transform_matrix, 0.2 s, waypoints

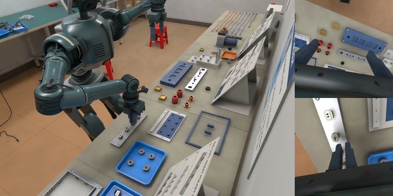R 378 -229 58, -1 1 -100, 99 -12 -1, 8. L 344 172 322, 0 0 -100, 0 100 0, 110. Base. Camera 740 -846 725, -33 73 -60, 92 40 -3
right matrix: 0.123 0.992 -0.010 0.378 0.992 -0.123 0.007 -0.229 0.005 -0.011 -1.000 0.058; gripper: 0.008
left matrix: -1.000 -0.002 0.000 0.344 -0.002 1.000 -0.001 0.172 0.000 -0.001 -1.000 0.322; gripper: 0.110
base: 0.000 0.000 0.000

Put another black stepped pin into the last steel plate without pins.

right matrix: 0.124 0.992 -0.010 0.406 0.992 -0.124 0.006 -0.188 0.005 -0.011 -1.000 0.058; gripper: 0.009
